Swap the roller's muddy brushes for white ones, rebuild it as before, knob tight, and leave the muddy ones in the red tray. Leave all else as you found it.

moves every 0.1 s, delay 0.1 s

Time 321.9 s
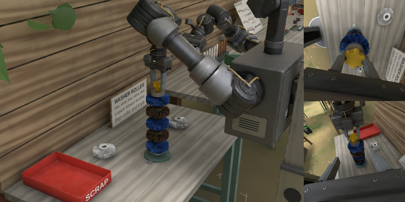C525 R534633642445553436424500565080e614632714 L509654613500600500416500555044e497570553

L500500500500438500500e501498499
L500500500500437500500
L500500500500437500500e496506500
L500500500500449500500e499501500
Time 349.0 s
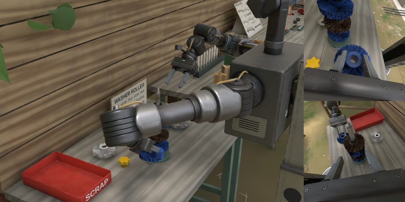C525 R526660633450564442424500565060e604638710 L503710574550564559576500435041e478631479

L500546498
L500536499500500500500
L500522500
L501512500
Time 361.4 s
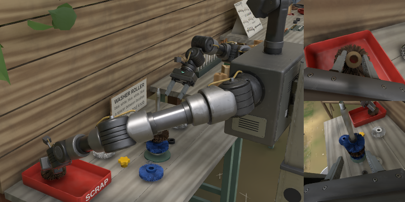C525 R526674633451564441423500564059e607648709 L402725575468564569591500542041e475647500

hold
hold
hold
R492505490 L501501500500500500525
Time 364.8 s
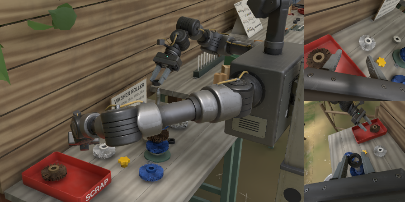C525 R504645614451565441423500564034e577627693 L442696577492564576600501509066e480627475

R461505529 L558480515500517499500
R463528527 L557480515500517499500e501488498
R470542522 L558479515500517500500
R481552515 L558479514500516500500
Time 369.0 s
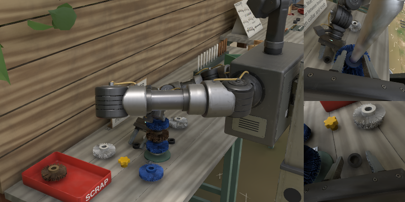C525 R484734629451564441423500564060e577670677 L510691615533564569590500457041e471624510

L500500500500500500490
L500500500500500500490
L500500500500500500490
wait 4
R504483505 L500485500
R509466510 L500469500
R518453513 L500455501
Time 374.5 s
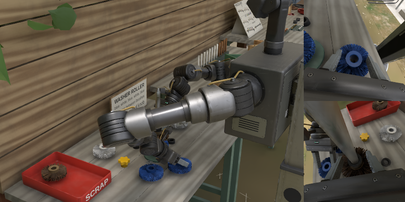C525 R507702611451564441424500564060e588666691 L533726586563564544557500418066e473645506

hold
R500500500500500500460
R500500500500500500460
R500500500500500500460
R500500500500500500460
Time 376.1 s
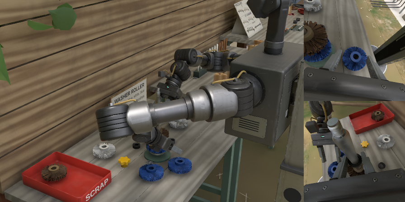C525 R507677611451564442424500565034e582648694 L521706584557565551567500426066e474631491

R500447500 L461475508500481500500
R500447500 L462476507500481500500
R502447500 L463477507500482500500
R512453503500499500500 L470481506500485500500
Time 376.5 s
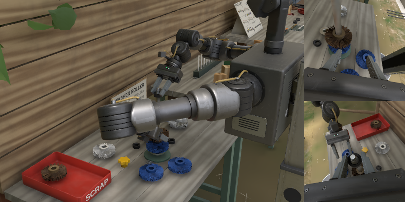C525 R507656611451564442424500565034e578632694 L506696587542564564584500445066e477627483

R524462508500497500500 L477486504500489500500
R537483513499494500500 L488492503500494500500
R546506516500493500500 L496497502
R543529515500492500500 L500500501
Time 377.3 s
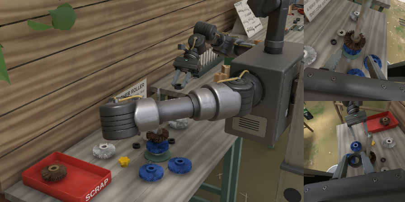C525 R531661618459564435415500553034e597643705 L498691589533564569590499457066e477625481

R505558502500496500500
R505558502500496500500
R506557501500496500500
R506557501500497500500
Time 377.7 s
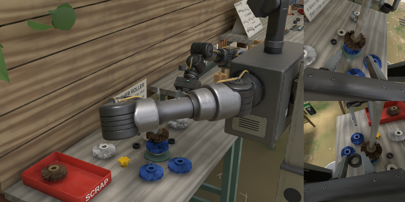C525 R533685619463564433412500548034e604659703 L498691589533564569590499457066e477625481

R505556501500497500500
R505558502501497500500
R504558501501497500500
R503558501
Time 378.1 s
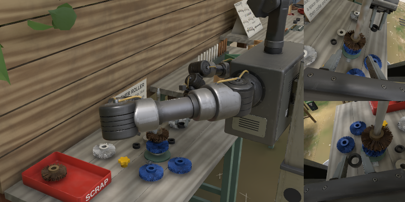C525 R535708619467564431410500544034e610672699 L498691589533564569590499457066e477625481

R502555500
R501548500
R500538500500500501500
R500524501
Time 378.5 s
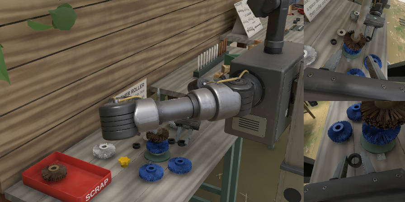C525 R536729619468564431410500543034e613681694 L498691589533564569590499457066e477625481

R501513500500500500500
R500504500
hold
hold
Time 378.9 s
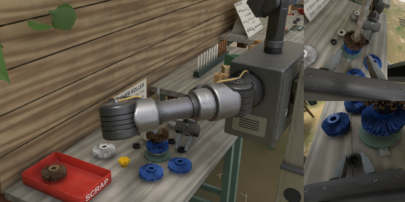C525 R536734619467564431410500543034e614682694 L498691589533564569590499457066e477625481

hold
R500501500500500499526 L505505511500499501500
L510511523e490505525
L515515534e487508537
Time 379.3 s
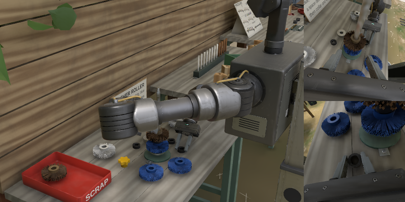C525 R536734619467564431410500543034e614682694 L500693593532565569591500458066e476626486

R500501500500500500500 L516518538e488512541
L517519540e489514545
L516520537
L514518530
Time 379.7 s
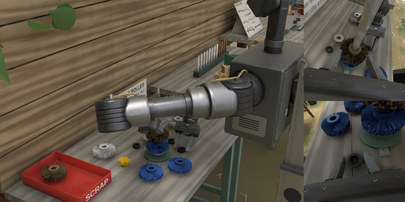C525 R536734619467564431410500543060e614683694 L506701608532565569591500458066e472632503

L511512523
L506507513
L503504506
hold
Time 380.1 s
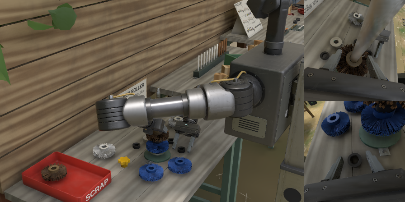C525 R536734619467564431410500543060e614683694 L510704615532565569591500458066e471635511

hold
hold
L501500500500500500460
L501500500500500500460
L500500500500500500460
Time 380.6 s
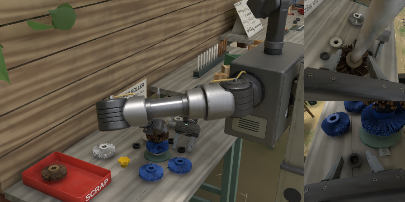C525 R536734619467564431410500543060e614683694 L510705615532565569591500458052e471635511

L500500500500500500460
L500500500500500500460
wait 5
R503484506 L500483500
R505469513 L500466500
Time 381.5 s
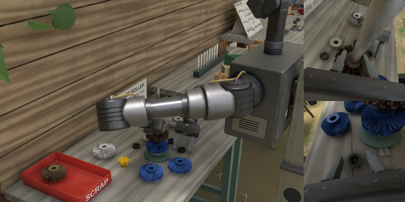C525 R536734619467564431410500543060e614682695 L510704615532565569591500458041e471634511

R507459524500501500500 L500452500
R508463532500502500500e507485512 L500449500e500465494
R507472543500504500500e521472523 L500446500e501462494
R506485550500505500503 L500446500e502464494
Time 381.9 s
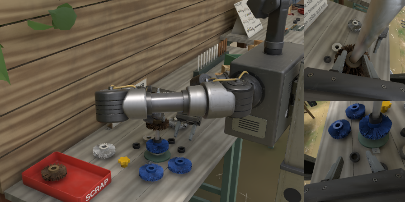C525 R538718630466564431410500544060e620673702 L510686615532565569591500458041e471621509

R506491556500506500500 L500446500e504465495
R505494556499506500500 L500447500e505466495
R505495557500506500500 L500447500e506467495
R504495556500506500500 L500447500e507469495
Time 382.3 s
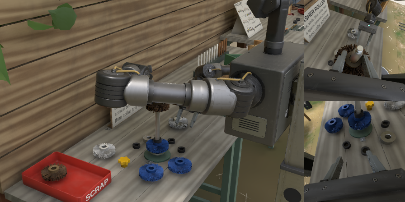C525 R541715652460564434414500552063e630664709 L510664615532565569591500458041e473607506

R504495555500506500500 L500447500e508470495
R505495556500507500500 L499448499e509471494
R505495556500507500503 L490453493e509476486
R505495555500506500500 L480460484501499500500e510484478
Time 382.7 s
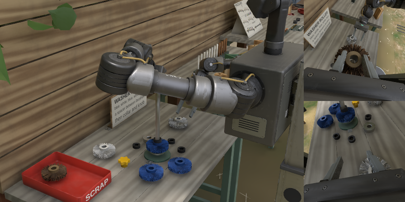C525 R543713674455564438419500559063e637658712 L509643614532565569591500458041e476596503

R504495547500505500500 L467478474500497500500
R503496537501504500500 L458495467500496500500
R501498521 L455509465500496500500
L456515466500497500500
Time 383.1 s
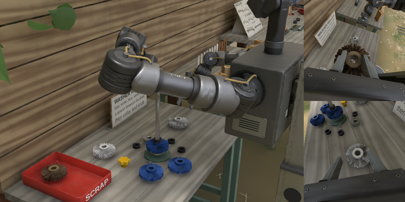C525 R545711692450564441423500564066e638654713 L495636604529564571592500461041e479598489

L458522467500497500500
L461528469500497500500e506516476
L464535471
L466538474500498500500
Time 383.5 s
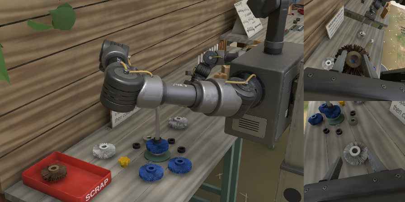C525 R545711693450564441423500564066e638654713 L479646591527564572594500465041e481605479

R500500500 L468540475500498500500
L468541475500498500500
L469541475500498500500
L469542475500498500500
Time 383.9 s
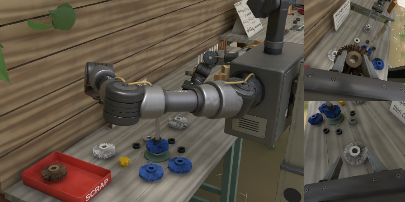C525 R545711693450564441423500564066e638654713 L465662581525564573594500467041e481613475

L469541475500498501500
L468541475500497501500
L468541475
L468542475499498500500
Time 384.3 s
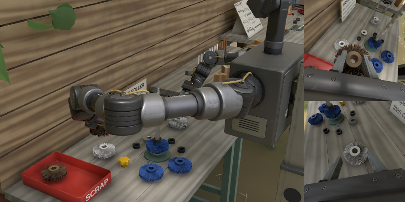C525 R545711693450564441423500564066e638654713 L452679571523564573595501470041e481619474

L468542475499498500500
L469541476500498500500
L472544478500498500500
L476547481500498500500
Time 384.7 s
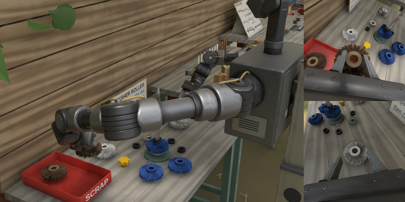C525 R545711693450564441423500564066e638654714 L439696562522564574596500472041e478626479

L483552486
L490553491500499501500
L496547496
L499538499
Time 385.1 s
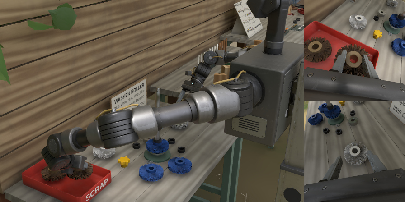C525 R545711693451564441423500564066e638654714 L433717557521564574596500473041e476638486

L500523501
L500512501
L500504500
hold
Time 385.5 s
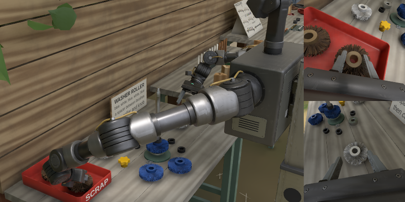C525 R545711693450564441423500564066e638654713 L433725557520564574596501474041e476643489

hold
hold
R489512486500501499500 L500501500499500500525
R479524473
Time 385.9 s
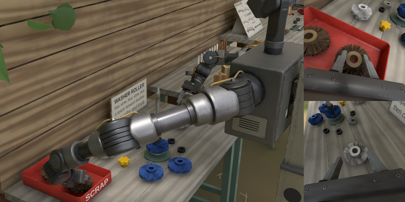C525 R544712692450564442424500565066e637655713 L433725557520564574596501474041e476643489

R477535469
R482536477 L500501500
R490525487
hold
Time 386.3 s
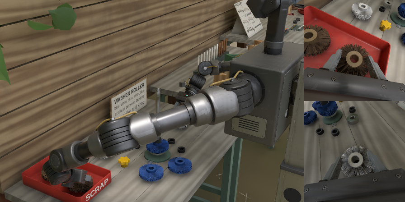C525 R536725682451564442424501565066e630663709 L433725557520564574596500474066e476643489

hold
R501500500
hold
R500501500
R500502500
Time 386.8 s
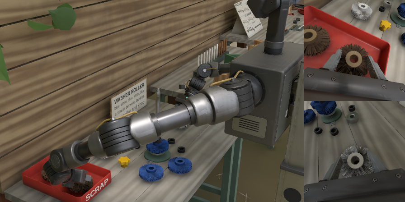C525 R537726682450565442424500565066e630663709 L433725557520564574596500474066e476643489

R500502500500500500460
R500501500500500500460
R500500500500500500460
R500500500500500500460
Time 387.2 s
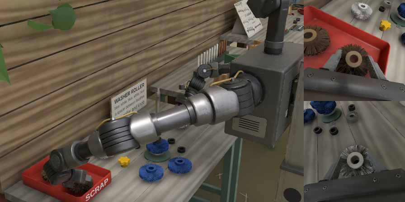C525 R537726682450565442424500565052e630664709 L433725557520564574596500474066e476643489

R500500500500500500460
R500500500500500500490
R500500500500500500490
R500500500500500500490
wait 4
R500482500 L499485494
R499464499 L499469489
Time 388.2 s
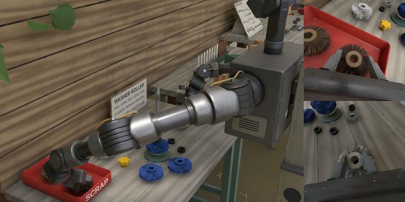C525 R537726682451565442424500565041e630663709 L433725557520565574596500474066e476642488

R499449497 L509459489500502500500
R498444493 L523462494500506500500
R495444487 L538476504500509500500
R492447481 L548491513500511499500e505485487
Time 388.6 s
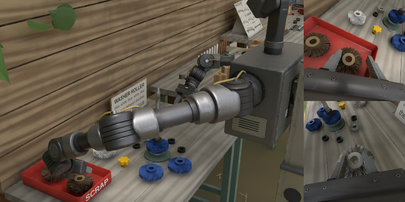C525 R536706680450565442424500565041e632654713 L438710553523565573595501469066e479631479

R490450475 L554500518500512499500
R489450471 L555501518500513500500
R489451469 L556501517500513500500
R488451469 L556500517501513499500
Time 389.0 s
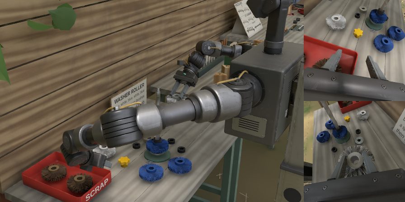C525 R532685670450565442424500565041e626648714 L460710560535565568589501454066e480628476

R488452470 L555501518501513499500
R488452471 L554501518500512500500
R488451470 L555501518500512500500
R489452470 L554501517500512500500
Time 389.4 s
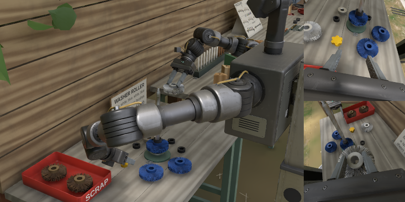C525 R526666658451565442424500565041e615640713 L482710566546565561579501439066e479628478

R488452468 L555501517500513500500e492499518
R487453467e470465492 L555501517500513500500
R485458463e469464489 L554500517500512499500
R484465459e466471486 L552501516500511499500
